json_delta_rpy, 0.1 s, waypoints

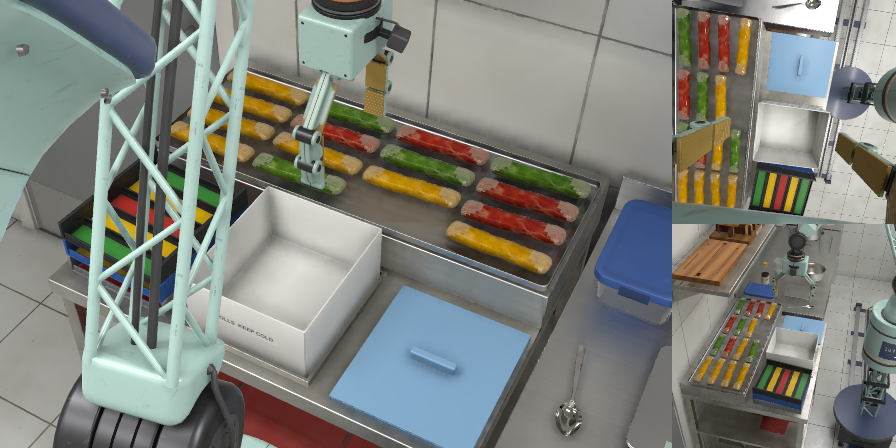R 138 -581 356, 0 0 -100, 0 100 0, 176. Base. Camera -361 348 1209, 35 -63 -69, -88 -48 0

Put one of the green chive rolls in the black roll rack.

{"arm": {"position": {"x": -0.1, "y": 0.0, "z": 0.0}}, "base": {"forward": 82.4, "left": -1.0, "turn_left": 0.0}}
